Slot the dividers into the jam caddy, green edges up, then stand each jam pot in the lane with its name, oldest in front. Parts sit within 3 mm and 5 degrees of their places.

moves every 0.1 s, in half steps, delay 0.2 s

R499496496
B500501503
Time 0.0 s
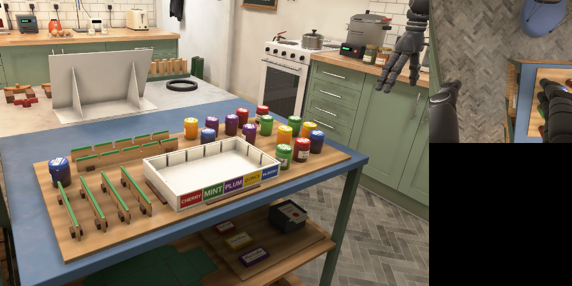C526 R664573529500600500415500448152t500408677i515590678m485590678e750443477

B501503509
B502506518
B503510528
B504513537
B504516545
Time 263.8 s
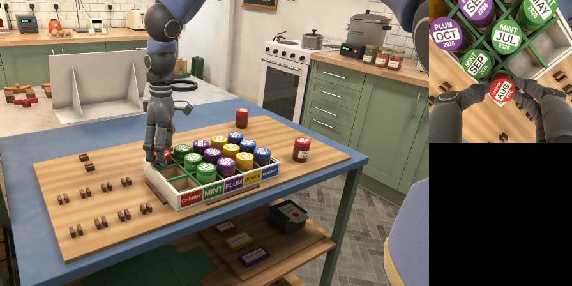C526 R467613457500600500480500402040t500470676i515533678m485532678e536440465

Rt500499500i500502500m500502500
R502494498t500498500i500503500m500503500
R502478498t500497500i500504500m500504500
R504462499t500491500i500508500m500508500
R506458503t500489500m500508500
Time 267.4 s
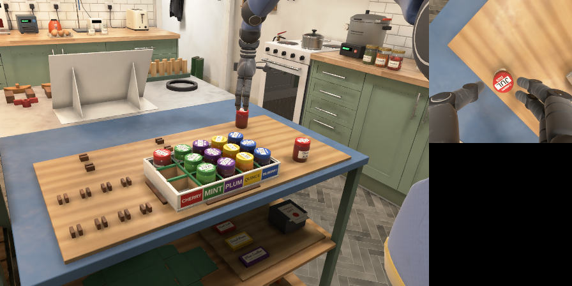C526 R533606561500600500480500402063t500456676i515542678m485542678e571445477

R504528498t500504500i500496500m500495500
R502526498t500504500i500496500m500495500e488534516
R502518498t500504500i500496500m500495500
R502510498t500504500i500501500m500501500
R502506498t500504500
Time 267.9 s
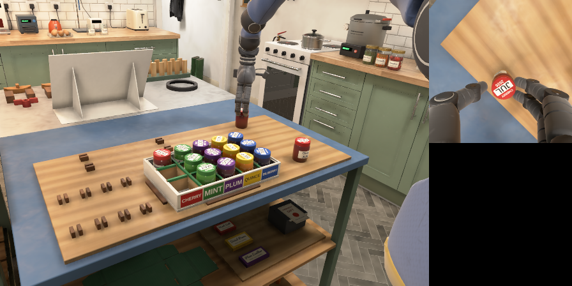C526 R533613561500600500480500402051t500463676i515536678m485536678e570450479

Rt500504500
R502498498t500504500
Rt500504500
Rt500499500
R502492498t500507498i500494499m500494499
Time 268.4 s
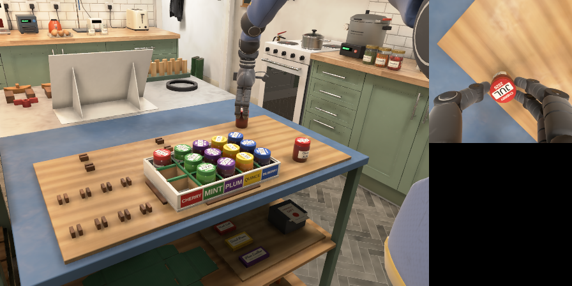C526 R534615561500600500480500402046t500469676i515537678m485537678e570451480

R502484498t500514495i500488498m500487497
R501466496t500521493i500483497m500482496
R499444492
R493418479t500520493i500485496m500483496
R485406462i500485496
R474414441
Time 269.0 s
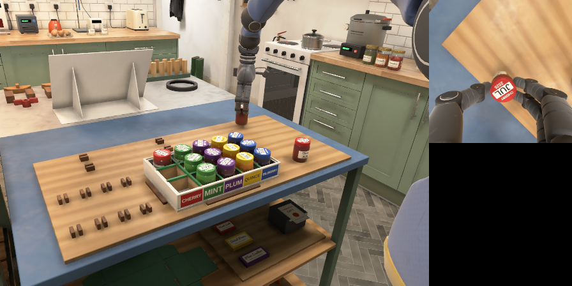C526 R533609560500600500480500402040t500472675i515534678m485534678e571447477

R466434422
R458456411e490460471
R456474407e487470475
R455486403e488478481
R455492399
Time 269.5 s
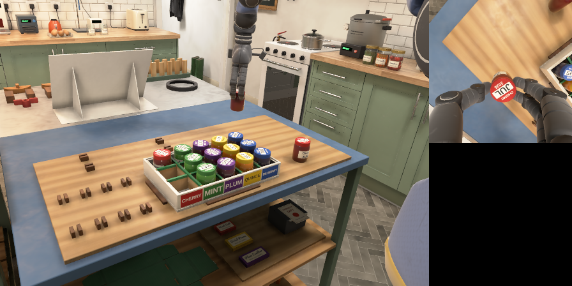C526 R525591543500600501480501402040t500472675i515534678m485534678e572428466

R455494399
R455494401
R455494401
R455496399e481494492
R455496401e477496493
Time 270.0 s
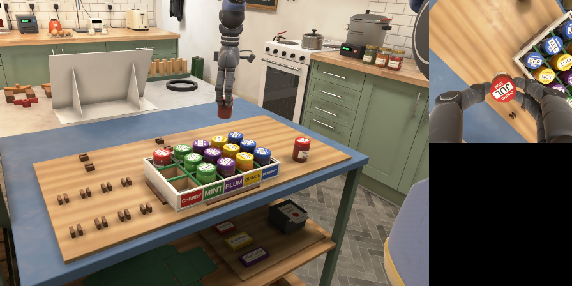C526 R512589517500600501480501402040t500472675i515534678m485534678e570421460

R455494401e477498495
R455494399e479500497
R455496401e476504499
R455496401e472506500
R455496401e486520514
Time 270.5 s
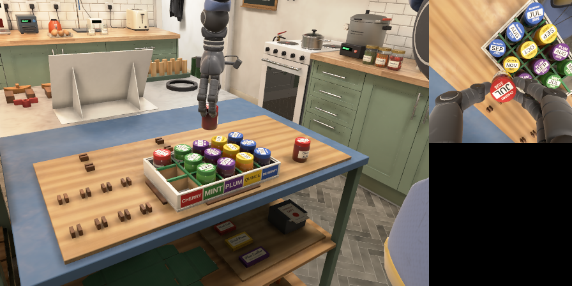C526 R499589491500600501480501402040t500472675i515534678m485534678e566417456

R455496399e498534529
R457496401e482530520
R455494401e462516505
R455496403e451512498
R460500410e451514498
